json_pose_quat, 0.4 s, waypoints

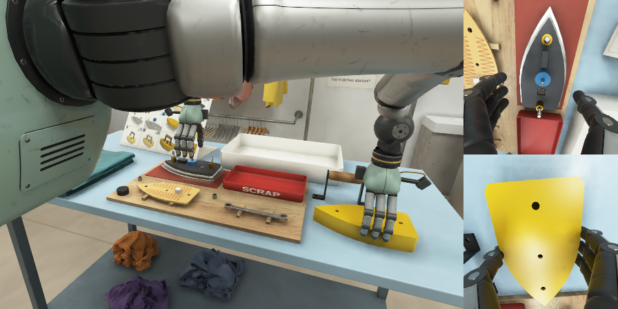R 491 -571 39, -1 0 -100, -100 2 1, 107, tips 0 -64 145, 23 61 147, 0 60 147, -23 57 147. L 619 -23 114, -5 -2 -100, 100 -1 -5, 102, tips 0 61 145, 23 -59 146, 0 -59 146, -23 -60 147. Base. Camera -168 -405 417, 89 28 -35, 31 -95 3
{"right": {"position": [0.491, -0.571, 0.039], "rotation": [0.004, 0.701, -0.713, -0.005], "gripper": 0.107, "thumb": [0.000, -0.064, 0.145], "index": [0.023, 0.061, 0.147], "middle": [0.000, 0.060, 0.147], "ring": [-0.023, 0.057, 0.147]}, "left": {"position": [0.619, -0.023, 0.114], "rotation": [0.011, -0.709, -0.705, 0.022], "gripper": 0.102, "thumb": [0.000, 0.061, 0.145], "index": [0.023, -0.059, 0.146], "middle": [0.000, -0.059, 0.146], "ring": [-0.023, -0.060, 0.147]}, "base": [0.000, 0.000, 0.000]}

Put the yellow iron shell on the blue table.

{"right": {"position": [0.490, -0.572, 0.036], "rotation": [0.005, 0.701, -0.713, -0.006], "gripper": 0.109, "thumb": [0.000, -0.066, 0.146], "index": [0.023, 0.062, 0.147], "middle": [0.000, 0.061, 0.147], "ring": [-0.023, 0.058, 0.147]}, "left": {"position": [0.619, -0.023, 0.069], "rotation": [0.012, -0.709, -0.705, 0.022], "gripper": 0.103, "middle": [0.000, -0.060, 0.146], "ring": [-0.023, -0.059, 0.146]}}
